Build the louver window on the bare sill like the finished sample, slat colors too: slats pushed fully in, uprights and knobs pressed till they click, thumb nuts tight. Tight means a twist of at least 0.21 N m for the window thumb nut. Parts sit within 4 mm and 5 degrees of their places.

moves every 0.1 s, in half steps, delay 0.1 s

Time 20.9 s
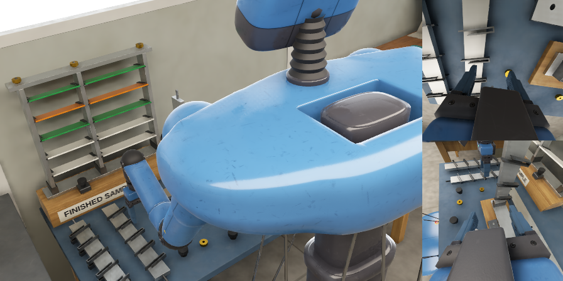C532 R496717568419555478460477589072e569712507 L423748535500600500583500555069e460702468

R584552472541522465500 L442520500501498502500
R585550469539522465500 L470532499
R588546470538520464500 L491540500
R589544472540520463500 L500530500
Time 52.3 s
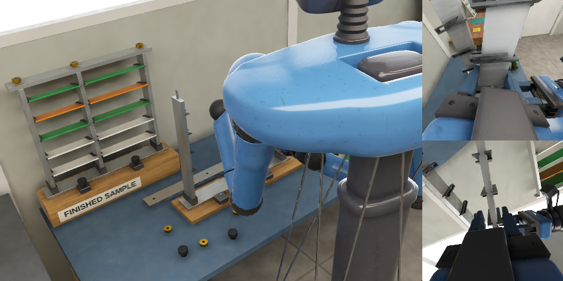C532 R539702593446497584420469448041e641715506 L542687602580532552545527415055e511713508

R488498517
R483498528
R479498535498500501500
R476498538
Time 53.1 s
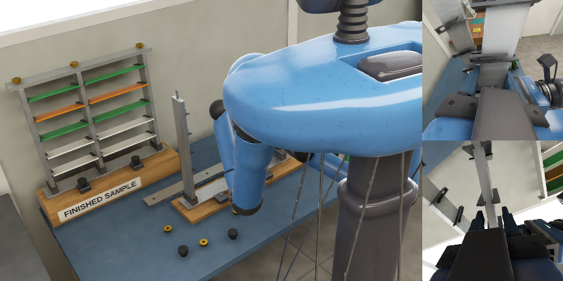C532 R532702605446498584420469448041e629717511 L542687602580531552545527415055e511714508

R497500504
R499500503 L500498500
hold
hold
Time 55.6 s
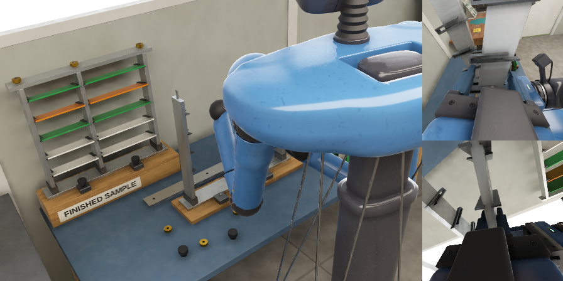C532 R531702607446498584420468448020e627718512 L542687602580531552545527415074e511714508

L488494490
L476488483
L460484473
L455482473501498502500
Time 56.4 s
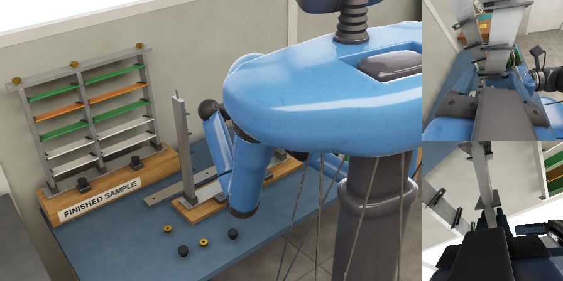C532 R531702607446498584420468448020e627718512 L529683597572536560551532420074e508714506

L440550491497460526500
R495498498501500497500 L431570478493460526500
R483498497499500494500 L433586464489464523500
R463498493499500489500 L440592454486468520500
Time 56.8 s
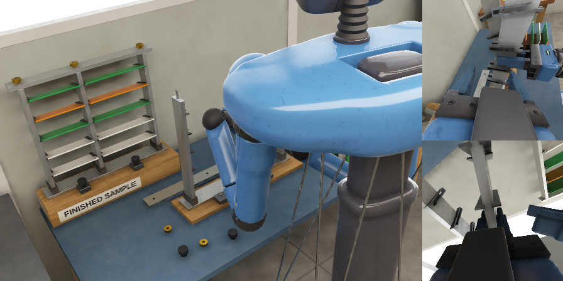C532 R530702607446499584420470448020e627718512 L516696594543550575565541436074e512717495

R438496488499496480500 L447596446483472520500
R417494485498494472500 L452596439481474520500
R400494482494492465500 L457594434482476522500
R399494480493492463500 L457590430482476522500
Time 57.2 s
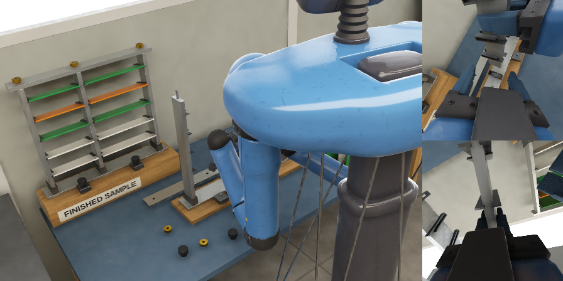C532 R515701604445510583417483447020e618718518 L504717581518564574571544445074e520718476

R416498483495492467500 L455588426479476521500
R446506489497494477500 L456584424479476521500
R473520495499496489500 L458580423481476520500
R492522497498498496500 L463572429483478520500
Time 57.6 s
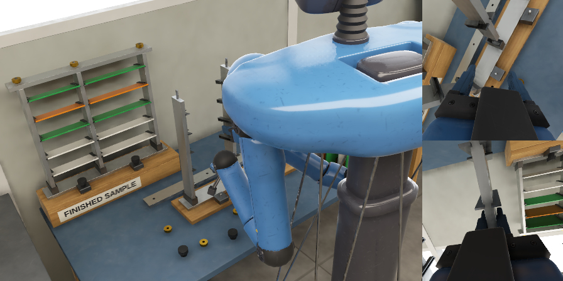C532 R499702601445526579418500443020e601716526 L494736565494576565573548451074e527715458

R499514498 L468560440484482517500
R500506500 L477544453488488512500
R500502500 L485528469493492508500
L492514484
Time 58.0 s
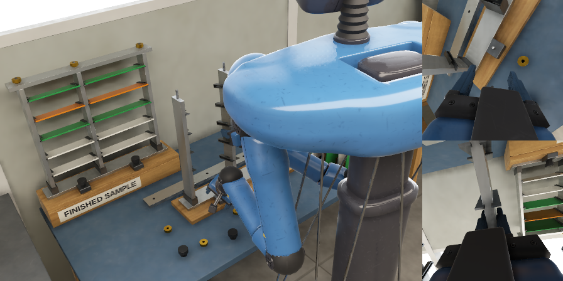C532 R498706601445527579418500442020e600716526 L487748553478580556573551455074e532711448

L498504492498498501500
hold
hold
hold
hold
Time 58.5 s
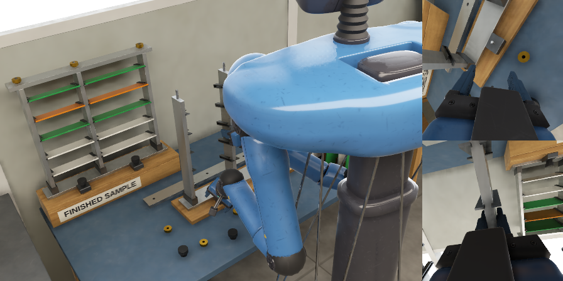C532 R498706601445527579418500443020e600716526 L487750551476581554573552455074e533711447

R500500500
R500502500 L500500500
R502502499
R501504497
R499506498
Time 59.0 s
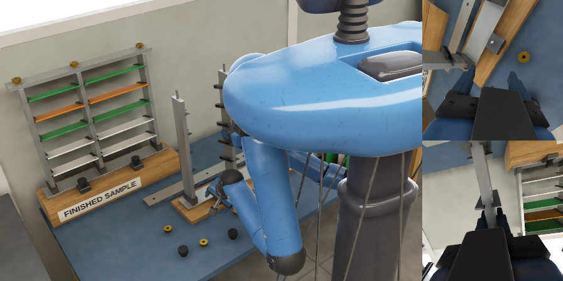C532 R498707601445527579418500443020e601716525 L487750551477581554573551455074e533711447

R500506500
R500508500
R500510500
R502508499
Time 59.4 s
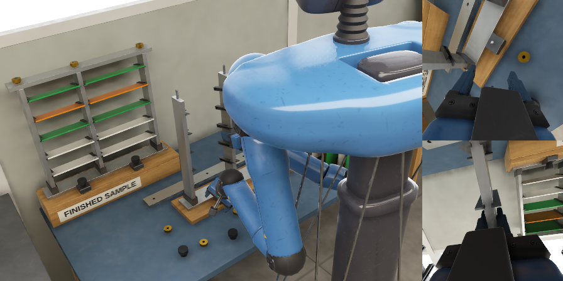C532 R498709601445527579418500443020e601716525 L487750551477581554573551455074e533711447

R502508499
R501508497
R501508497503500501500
R502510499
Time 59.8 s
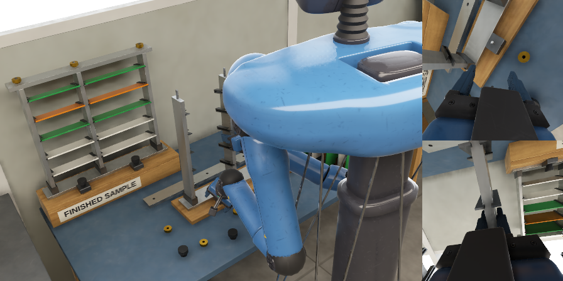C532 R498711601445526579418500443020e602716525 L487750551477581554573551455074e533711447

R502510499
R502510499
R500510500
R500510500
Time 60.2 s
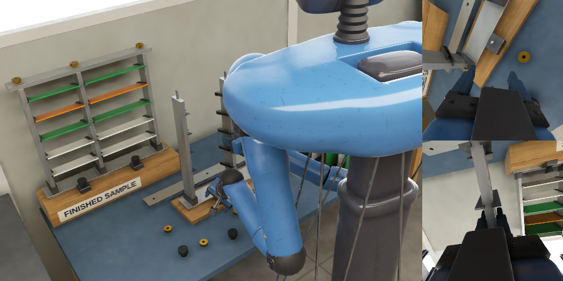C532 R498714601444526579418500442020e603717524 L487750551477581554573551455074e533711447

R500506500
R502504499
R502504499
R500506500
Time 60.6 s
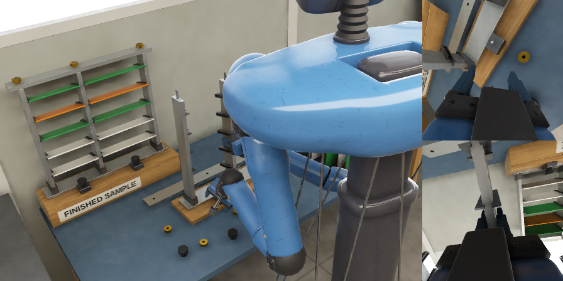C532 R498715601444526579418500442020e603717524 L487750551477581554573552455074e533711447

R500510500
R501512502
R501514502
R501518502
R501520502 L499500503
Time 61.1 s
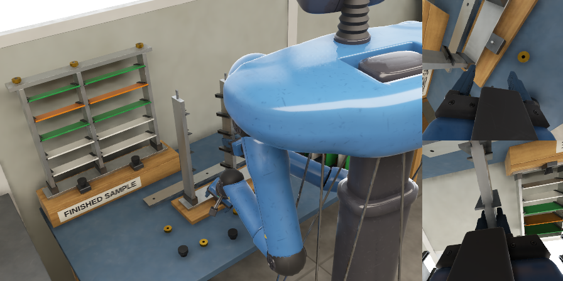C532 R498715601444525579418500442020e603717524 L487749551476581554573552455074e533711447

R499522503
R501524502
R501526502
R500500500
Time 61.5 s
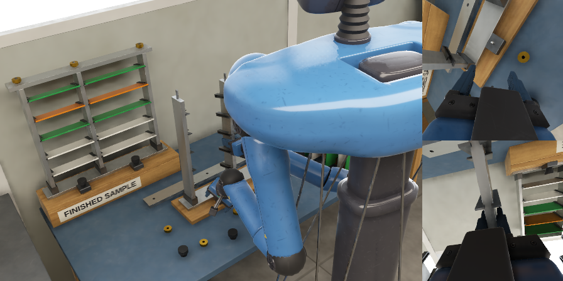C532 R498715601444525579418500442020e603717524 L487749551476580554573552455074e533711447

hold
R500500500
hold
hold
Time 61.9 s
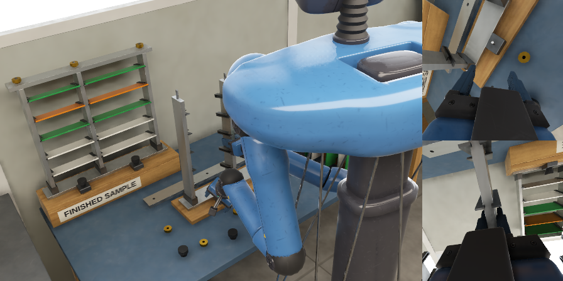C532 R498715601444525579418500442020e603717524 L487750552477581554573551455074e532711447

hold
R500498500
R500496500
R500494500
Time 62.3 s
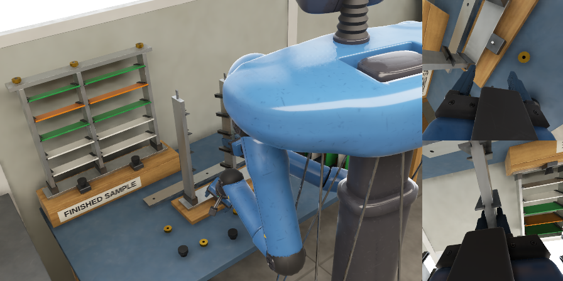C532 R498715601444525579418500442020e603717524 L487750552477581554573552455074e533711447

R500492500
hold
hold
hold
R500494500
R500500500499498498526
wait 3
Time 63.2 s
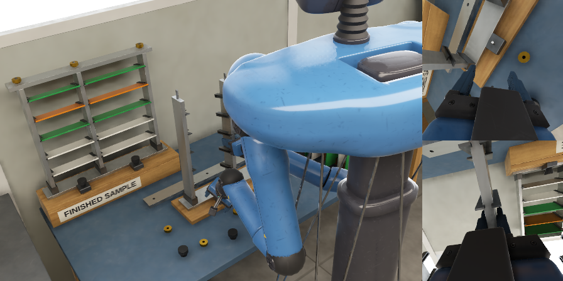C532 R498715601444525579418500442020e603717524 L487749552477581554573552455074e532711447

hold
hold
R501502497
R506500490 L499492507
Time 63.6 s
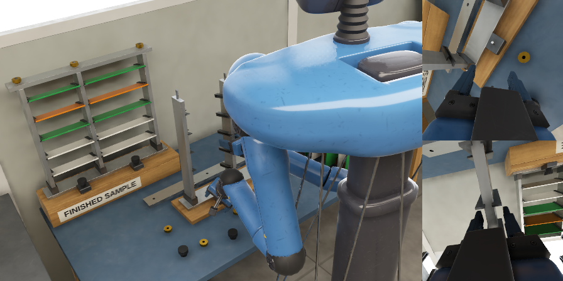C532 R498715601444526579419500442046e603717524 L487750552477581554573552455074e533711447

R514496482 L496480515499500503500
R524488468 L492460529499502507500
R535484454 L489442541498502510500
R538484450 L488422553501498511500
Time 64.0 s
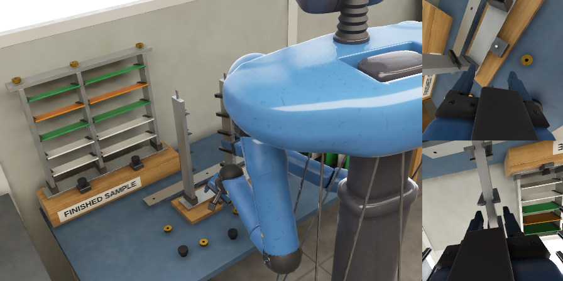C532 R500714598444526579419500442046e607717523 L486746554475580554572552455074e530712450

R536486456498502501500 L489406559502496513500
R543498474491508504500 L489398559503496512500
R557514494483512506500 L490394556505494511500
R576528510474518511500 L492392555507492510500
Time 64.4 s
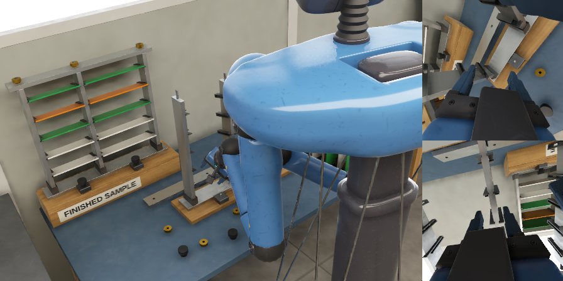C532 R510712588446528579417498444046e616718519 L483725567467577555567560457074e522717467

R593538517469522513500 L492392553510490511500
R601542520466526512500 L490392552512490510500
R604544522466526512500 L488392553512490507500
R604548522467528514500 L483394557512492507500
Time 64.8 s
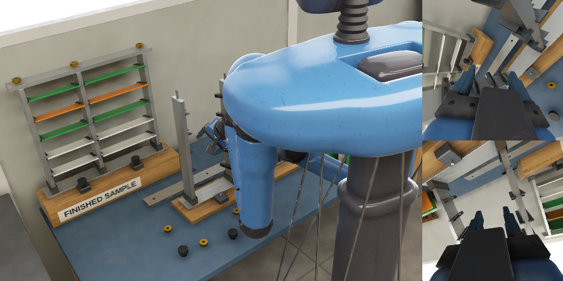C532 R530719590455541579411479460046e627718514 L481701579457570557565568466074e516718491

R604550522466528512500 L478396560511492508494
R604548520466528512500 L471402563506494508500
R605548518466530512500 L464414571502496508500
R604550516468532511500 L454432578496500506500
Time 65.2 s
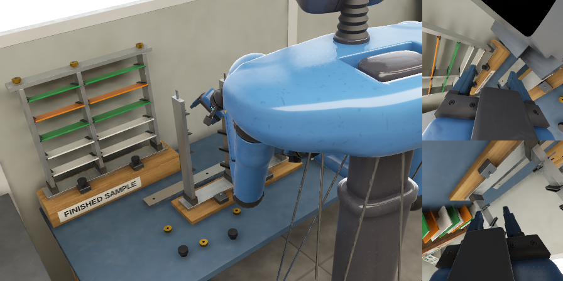C532 R553730595466558574408462487046e636716505 L477678593450563559563574475074e512710518

R603550514469534513500 L446454585488502503500
R602550512469534513500 L443488588479506499500
R599548511470532511500 L445520587472510494500
R584542508475528508500 L454556578466512485500
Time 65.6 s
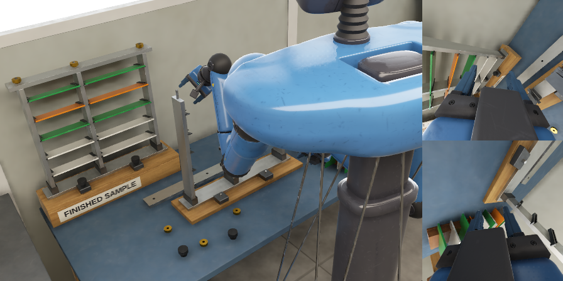C532 R576741598476572565414453521046e634714495 L465668612449567554561572467068e505696538

R567534505479522508500 L466586566463512478500
R546522504487516506500 L481606547460512473500
R526512503493510504500 L494616529461514470500
R512506501 L510622511463514469500
